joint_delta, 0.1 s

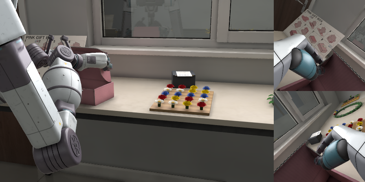R joints 40 13 -30 119 -37 -75 118, 756 -99 920, 85 30 -44, 37 -93 7, 1, tips 24 49 153, 30 73 156, 6 68 156. L joints 37 8 -24 119 -37 -70 113, 758 109 921, 85 -31 -44, -37 -92 -7, 1, tips 25 -47 153, 31 -72 157, 6 -65 154. Torso joints 433. Base. Camera -419 -896 1199, 85 45 -28, 46 -89 -2

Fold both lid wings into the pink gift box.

R462511485493452565559499t499512496i499487496m500492496 L475537464493458547586499t497491497i499519494m500501499 B500500500
